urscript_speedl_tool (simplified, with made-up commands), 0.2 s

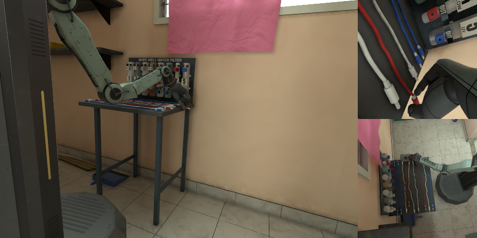R 49 161 1222, 48 85 -21, 41 0 91, 11, tips 19 35 148, 21 77 150, 8 52 90, -13 48 79. Base. Camera 887, 1 20 98, 100 -5 0

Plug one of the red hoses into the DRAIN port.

speedl(in_tool([0.000, 0.000, 0.000, 0.00, 0.00, 0.00]), a=5)
rq_move(245)
set_thumb([0.000, 0.020, 0.000])
set_index([0.000, -0.015, 0.000])
set_middle([0.000, 0.000, 0.000])
set_ring([0.000, 0.000, 0.000])
set_base([0.000, 0.000, 0.00])
